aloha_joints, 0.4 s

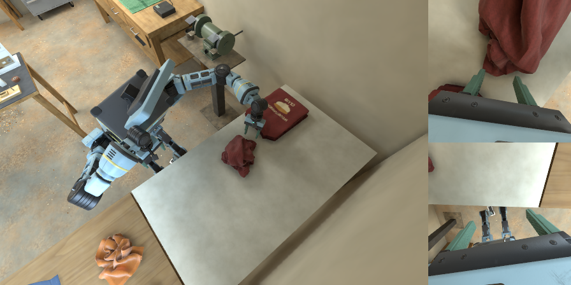R joints 153 37 -81 121 -53 100 -90, 342 -130 279, 0 0 -100, 0 -100 0, 110. L joints 129 54 -99 73 113 -78 -63, 610 359 84, 6 -35 -94, -99 -17 0, 62. Torso joints 335. Base. Camera 897 -256 1215, -34 34 -88, 79 61 -7
[2.245, 0.937, -1.723, 1.274, 1.973, -1.364, -1.107, 0.56, 2.676, 0.648, -1.407, 2.120, -0.932, 1.739, -1.577, 1.00, 0.335, 0.000, 0.000, 0.000]

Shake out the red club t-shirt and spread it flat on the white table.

[2.229, 0.922, -1.719, 1.261, 1.968, -1.353, -1.108, 0.56, 2.679, 0.648, -1.405, 2.118, -0.930, 1.741, -1.577, 1.00, 0.333, 0.000, 0.000, 0.000]
